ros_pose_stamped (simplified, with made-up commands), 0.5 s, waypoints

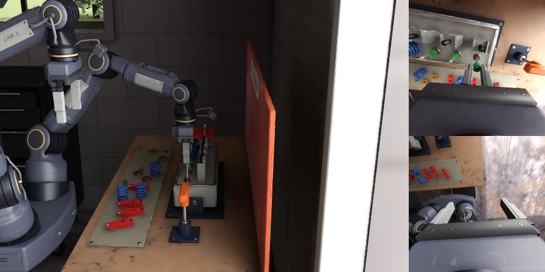R 309 -276 437, 0 0 -100, 0 -100 0, 110. L 555 107 172, 0 0 -100, 6 -100 0, 17. Base. Camera 672 -1368 738, -4 95 -32, 100 4 -1
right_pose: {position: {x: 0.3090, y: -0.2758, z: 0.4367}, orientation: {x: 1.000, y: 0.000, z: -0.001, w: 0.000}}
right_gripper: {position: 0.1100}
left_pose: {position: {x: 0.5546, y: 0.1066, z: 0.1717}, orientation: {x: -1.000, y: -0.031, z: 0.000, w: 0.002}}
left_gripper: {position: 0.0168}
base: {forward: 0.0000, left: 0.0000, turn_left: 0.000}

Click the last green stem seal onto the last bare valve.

right_pose: {position: {x: 0.3088, y: -0.2758, z: 0.4368}, orientation: {x: 1.000, y: 0.000, z: -0.001, w: 0.000}}
left_pose: {position: {x: 0.5550, y: 0.1072, z: 0.1700}, orientation: {x: -1.000, y: 0.003, z: 0.000, w: 0.003}}
left_gripper: {position: 0.0000}
